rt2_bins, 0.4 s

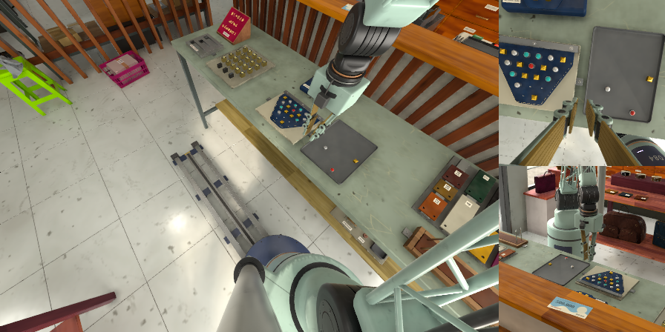R 508 252 938, 1 2 -100, -34 -94 -2, 22. Camera 34 243 1457, 38 24 -89, 52 -85 0

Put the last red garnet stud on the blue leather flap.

0 97 62 127 128 128 128 223
